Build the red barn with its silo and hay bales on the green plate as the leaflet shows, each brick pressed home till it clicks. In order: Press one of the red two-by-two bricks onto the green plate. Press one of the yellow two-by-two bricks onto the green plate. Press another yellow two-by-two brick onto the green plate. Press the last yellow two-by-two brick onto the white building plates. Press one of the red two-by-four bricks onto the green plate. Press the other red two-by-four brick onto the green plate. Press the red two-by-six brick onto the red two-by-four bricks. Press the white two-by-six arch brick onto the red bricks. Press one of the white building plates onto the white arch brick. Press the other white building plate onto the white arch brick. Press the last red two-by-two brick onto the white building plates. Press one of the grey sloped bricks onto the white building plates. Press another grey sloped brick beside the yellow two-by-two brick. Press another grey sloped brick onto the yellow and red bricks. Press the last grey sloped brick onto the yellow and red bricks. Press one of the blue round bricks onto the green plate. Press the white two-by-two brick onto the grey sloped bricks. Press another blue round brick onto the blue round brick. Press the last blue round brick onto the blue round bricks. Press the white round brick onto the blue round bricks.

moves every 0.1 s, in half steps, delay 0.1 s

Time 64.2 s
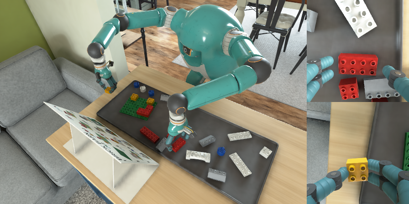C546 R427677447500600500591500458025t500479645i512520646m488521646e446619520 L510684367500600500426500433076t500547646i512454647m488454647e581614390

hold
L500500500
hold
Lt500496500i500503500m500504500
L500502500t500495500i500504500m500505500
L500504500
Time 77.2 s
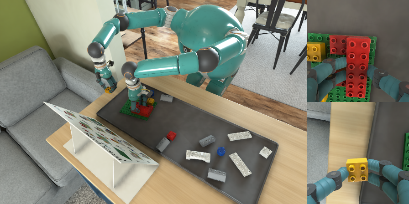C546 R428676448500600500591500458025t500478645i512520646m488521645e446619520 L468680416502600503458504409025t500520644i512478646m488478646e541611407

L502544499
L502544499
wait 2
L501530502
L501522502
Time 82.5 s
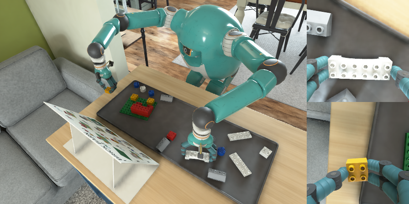C546 R427677447500600500591500458025t500478645i512520646m488521645e446619520 L529686352500600499403500522092t500558646i512448646m488449647e594616389

L500492500t500461495i500529498m500529497
L500480500t500460494i500531497m500532496
L497464503
L493454509
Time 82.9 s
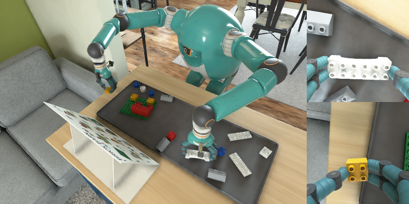C546 R427677447500600500591500458025t500478645i512520646m488521645e446619520 L529683352500600499403500522089t500555645i512449646m488449647e595616389

L478460526500502500500
L461474546502506499500
L440480570502508499500
L429480585500508500500e463480504
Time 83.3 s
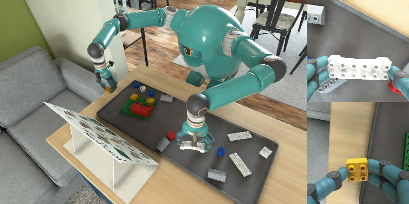C546 R427677447500600500591500458025t500478645i512520646m488521645e446619520 L523675360500600500403500525089t500555645i512449646m488449647e593613390

L422478595500508500500
L421478597500508500500
L419484598500508500500
L418484596500508500500
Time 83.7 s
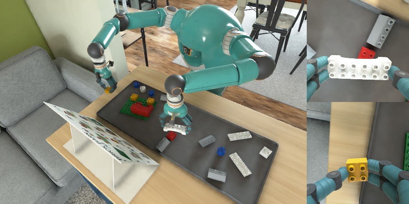C546 R427677447500600500591500458025t500478645i512520646m488521645e446619520 L507671380500600499405500531089t500555645i512449646m488449647e583610391

L421488597500510500500e423486518
L421492597500510500500e423488523
L421496597501508502500e419488529
L420500595501508502500
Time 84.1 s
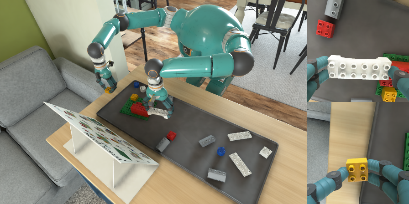C546 R427677447500600500591500458025t500478645i512520646m488521645e446619520 L490669402500600499407501537089t500555645i512449646m488449647e567607395

L426504589500508500500
L437508578500508500500
L456512555
L472516533501502502500
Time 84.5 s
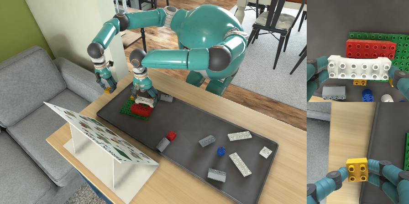C546 R427677447500600500591500458025t500478645i512520646m488521645e446619520 L475670420500600499410501543089t500555645i512449646m488449647e550607403

L486512514
hold
L500500500
hold
hold
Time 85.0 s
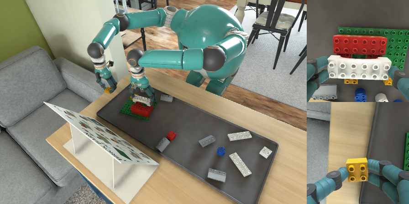C546 R427677447500600500591500458025t500478645i512520646m488521645e446619520 L473672423500600499410500543089t500555645i512449646m488449647e546608405

L502506504
L502514506
L502522504
L501524502
L500522500
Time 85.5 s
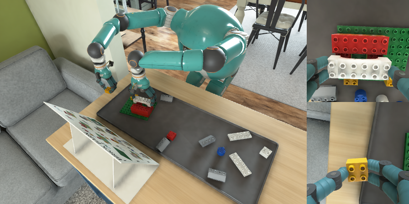C546 R427677447500600500591500458025t500478645i512520646m488521645e446619520 L473675424500600499410500543089t500555645i512449646m488449647e546609404

L498516496
L498512496
L498510496
hold
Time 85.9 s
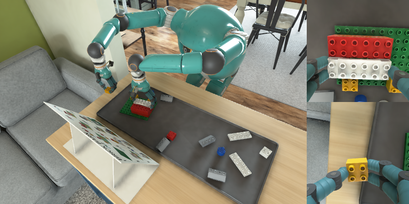C546 R427677447500600500591500458025t500478645i512520646m488521645e446619520 L473678424500600499410500543089t500555645i512449646m488449647e545611404

hold
L499502498
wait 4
L499510498
L499520498
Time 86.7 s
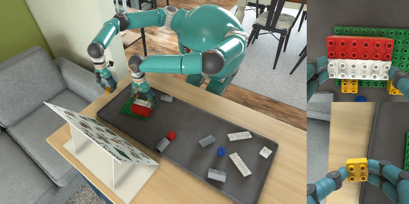C546 R427677447500600500591500458025t500478645i512520646m488521645e446619520 L473679424500600499410500543089t500555645i512449646m488449647e545612404

L499528498
L499534498
L501534497
L501536497
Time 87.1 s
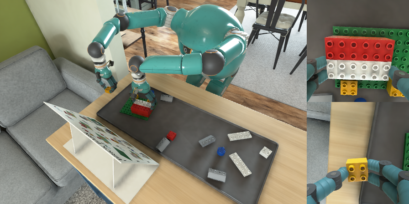C546 R428676448500600500591500458025t500478645i512520646m488521645e446619520 L473680424499600499410499543089t500554645i512448646m488448646e545613404

hold
hold
L500526496
L501518497
L501518497
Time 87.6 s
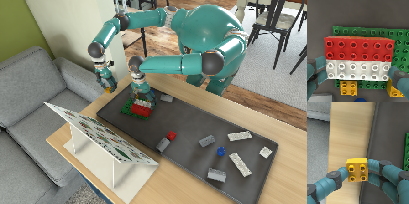C546 R428677448500600500591500458025t500478645i512520646m488521645e446619520 L473680424499600499410500543089t500554645i512448646m488448646e545613404

L501518497
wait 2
L501508497t500471498i500524499m500524499
L501502497t500490501i500508501m500508501e499492503
L501498497t500501500i500499500m500499500
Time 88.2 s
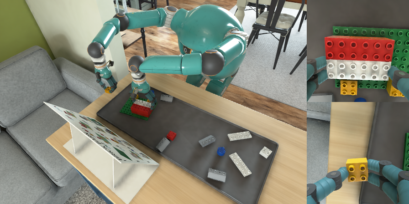C546 R428677448500600500591500458025t500478645i512520646m488521645e446619520 L473680424499600499410500543089t500554645i512448646m488448646e545612404

L499494498t500502500i500498500m500498500
L499484498t500502500i500497500m500497500
L500470500t500503500i500496500m500496500
L501464502t500507500i500492500m500492500
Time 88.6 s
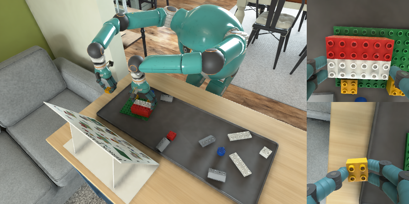C546 R427677447500600500591500458025t500478645i512520646m488521645e446619520 L473678423500600499410500543095t500557645i512446646m488446646e545611404

L501466502t500505500i500495500m500495500
L500480500t500502500
hold
hold
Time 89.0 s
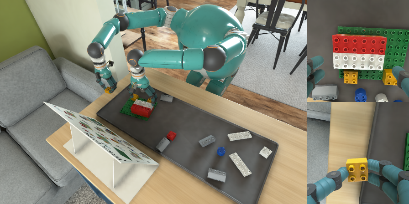C546 R427677447500600500591500458025t500478645i512520646m488521645e446619520 L473672423500600499410500543105t500562645i512440646m488440646e546608405

L500500500
L502498499t500493500i500505500m500505500
L511494491500498500500t500486500i500513500m500513500
L526492479500494500500m500513500
L551492460500488500500i500513500m500513500
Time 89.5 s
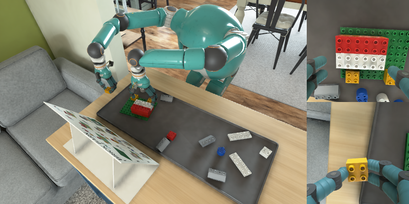C546 R427677447500600500591500458025t500478645i512520646m488521645e446619520 L474671422500600499409500542088t500553645i512447646m488447646e547608404

L571492441500484500500i500513500m500513500
L587494428500480500500t500497500i500512500m500513500
L596496422502478499500t500495500i500512500m500512500e599494466
L599498420502476499500t500492500i500512500m500512500
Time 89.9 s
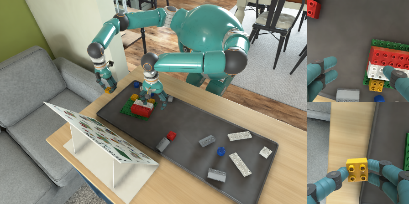C546 R427677447500600500591500458025t500478645i512520646m488521645e446619520 L493669406499600500404500528066t500546645i512463646m488464646e567606395

L599500420500476500500t500491500i500512500m500512500
L600504418499478498500t500488500i500512500m500512500
L600504418501478497500t500488500i500512500m500511500
L598504419499476498500t500488500i500505500m500504500
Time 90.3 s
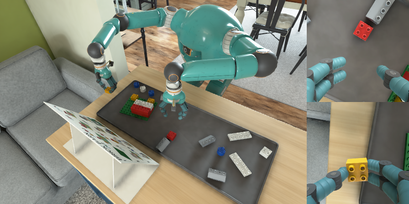C546 R427677447500600500591500458025t500478645i512520646m488521645e446619520 L514670388500600500401500511040t500534645i512477647m488477646e590608391

L599508420499478498500t500488500i500505500m500505500e587506506
L599510420500478500500t500489500
L597510421500476500500t500494498i500508498m500507498
L599512420499476498500t500498500i500501500m500501500
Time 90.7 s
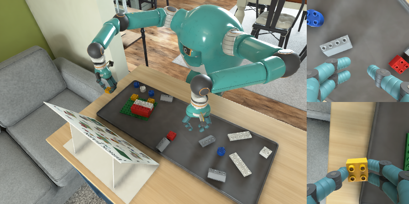C546 R427677447500600500591500458025t500478645i512520646m488521645e446619520 L533671373499600500400499495024t500522645i512481647m488482646e604610392

L598514419499478498500t500494498i500505499m500504499
L598518419500478500500t500483494i500511496m500511496
L597518421500478500500t500500501i500500501m500500501
L591520426499478498500t500504503i500495502m500496502
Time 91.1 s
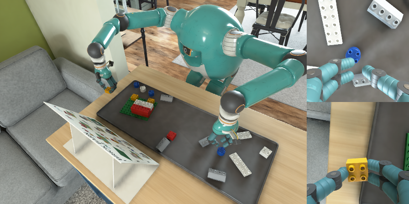C546 R427677447500600500591500458025t500478645i512520646m488521645e446619520 L554675355500600500402500478005t500512642i512489644m488489644e617613395

L581522434499480498500t500508504
L558524452500486500500
L535524470500492500500m500498500
L516516487
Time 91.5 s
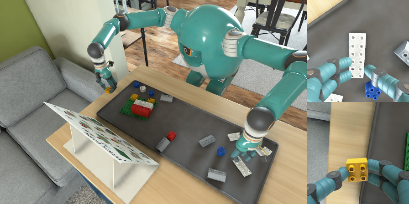C546 R427677447500600500591500458025t500478645i512520646m488521645e446619520 L569679342500600501406500466019t500519646i512483647m488483647e621615396

hold
hold
hold
L496508500
L492518501497500499500
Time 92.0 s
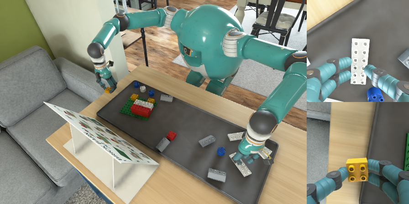C546 R427677447500600500591500458025t500478645i512520646m488521645e446619520 L570681341500600500406500466019t500519646i512482647m488482647e621615396

L494524500
L498522501
L500514500
hold
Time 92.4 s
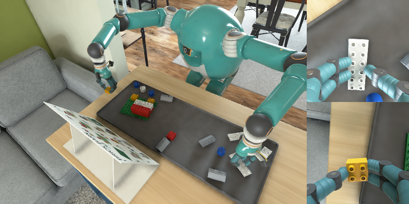C546 R427677447500600500591500458025t500478645i512520646m488521645e446619520 L569686341501600499406500466019t500519646i512482647m488482647e620616395

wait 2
Lt500495500i500506500m500505500
L500502500503500501500
L502504499t500495500i500506500m500505500
L500504500t500495500i500506500m500505500
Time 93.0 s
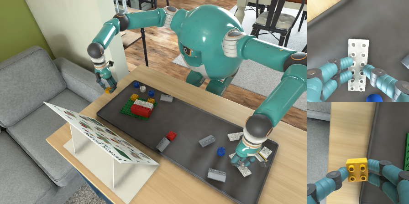C546 R427677447500600500591500458025t500478645i512520646m488521645e446619520 L569686341500600500406500465013t500515646i512486647m488485647e620616395

Lt500494500i500506500m500505500
Li500502499m500506500
Lt500494499m500507499
Lt500499499m500508499
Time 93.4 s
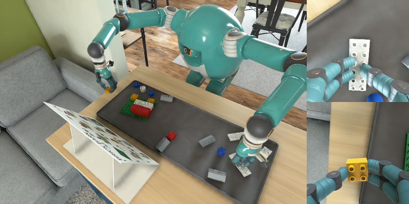C546 R427677447500600500591500458025t500478645i512520646m488521645e446619520 L569686341500600500406500466008t500512646i512487648m488486648e620616395

hold
Lm500509498
Lt500496499i500503499m500505498
Lt500492497i500505498m500508497
Lt500488495i500508497m500511495
Lt500487494i500510496m500512495
hold
L497498499
L497486499
L496466502
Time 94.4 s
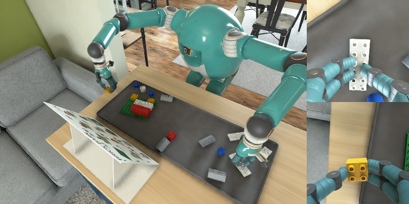C546 R427677447500600500591500458025t500478645i512520646m488521645e446619520 L569685341500600501406500466007t500512646i512488647m488488647e620616395

L490452508500498500500
L473460520500494500500
L453474534500488500500e491490499
L430484550500484500500e481486497
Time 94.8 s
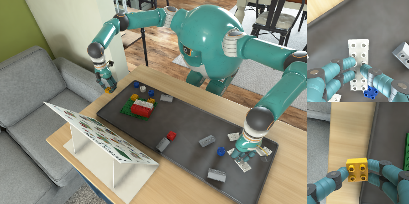C546 R427677447500600500591500458025t500478645i512520646m488521645e446619520 L566677343500600501407500464007t500512646i512488647m488488647e620615395

L414484564500482500500
L405484569500480500500
L403484570500478500500
L403486570500478500500
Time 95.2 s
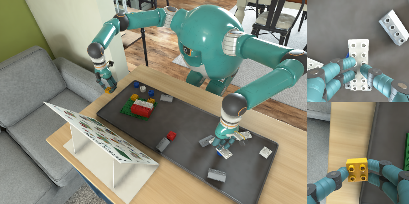C546 R427677447500600500591500458025t500478645i512520646m488521645e446619520 L549674356500600500412500452007t500512646i512488647m488488647e614612394

L404486572500478500500
L404486572501478502500e434480492
L403486570501478502500
L403486570501478502500
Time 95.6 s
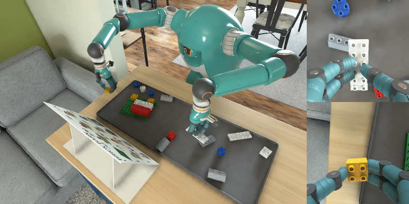C546 R427677447500600500591500458025t500478645i512520646m488521645e446619520 L526670374500600500423500437007t500512646i512488647m488488647e597608391

L404490572500478500500
L404492572500478500500
L405494569501478502500
L405496569501480502500e406486519
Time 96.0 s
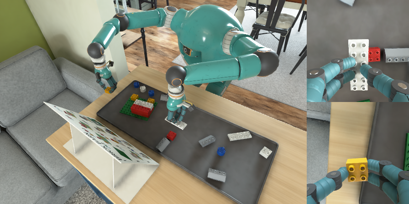C546 R427677447500600500591500458025t500478645i512520646m488521645e446619520 L508668388501600500432500426007t500512646i512488647m488488647e583607392

L403498570500480500500
L404500572500478500500
L406504571501478502500
L414504564501480502500
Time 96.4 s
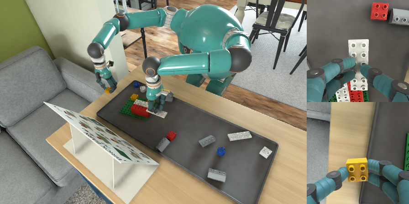C546 R427677447500600500591500458025t500478645i512520646m488521645e446619520 L488668403501600500445501416007t500512646i512488647m488488647e562605397

L427504554501484502500
Rt500532484i500474489m500477491 L449510538498488501500
L469514524
L485510511501498502500
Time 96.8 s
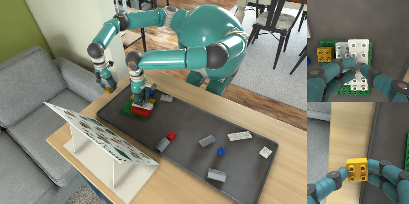C546 R427677447500600500591500458025t500478645i512520646m488521645e446619520 L472669416500600500456501410007t500512646i512488647m488488647e546606405

hold
hold
hold
L500500494502506499500
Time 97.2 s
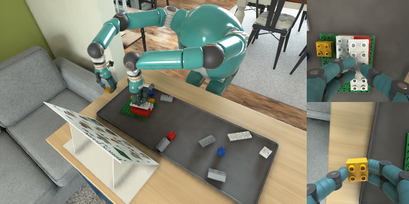C546 R427677447500600500591500458025t500478645i512520646m488521645e446619520 L470670417500600501457501410007t500512646i512488647m488488647e545607406

L500502489504510498500
L499508492504508498500
L501514497
L500516500
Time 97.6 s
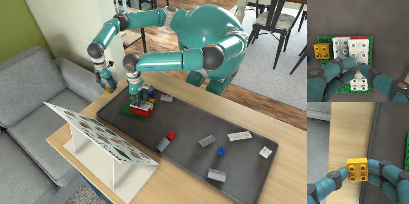C546 R427677447500600500591500458025t500478645i512520646m488521645e446619520 L470671416500600503453503412007t500512646i512488647m488488647e544608406

L500512500
L500508500
hold
L500502500
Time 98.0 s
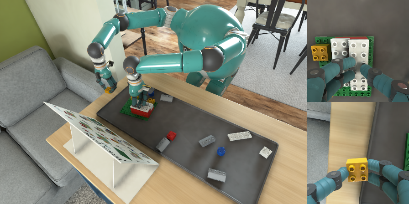C546 R427677447500600500591500458025t500478645i512520646m488521645e446619520 L470673416500600503452503412007t500512646i512488647m488488647e544609405

hold
L500504500
L500510500e499496503
L500520500
L500530500
L500538500
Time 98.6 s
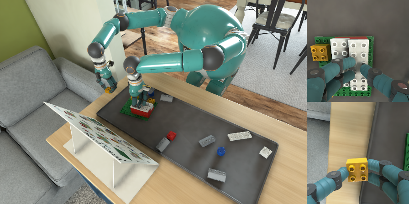C546 R428677447500600500591500458025t500478645i512520646m488521645e446619520 L470674416500600503452502412007t500512646i512488647m488488647e544608406

L500540500
L500542500
hold
L500536500
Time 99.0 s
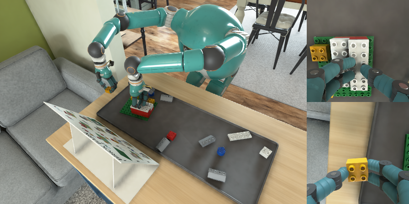C546 R428676448500600500591500458025t500478645i512520646m488521645e446619520 L470674416499600502452502412007t500512645i512488647m488488646e545609405

L500522500
L500510500
L500506500
hold
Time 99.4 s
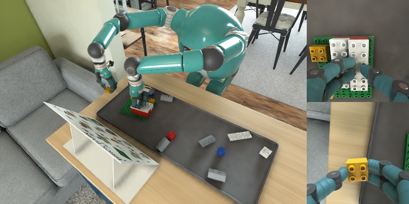C546 R427677447500600500591500458025t500478645i512520646m488521645e446619520 L470675416500600503452502412007t500512645i512488647m488488646e544609405

hold
L500510500
L500514500
L500526500
L500538500
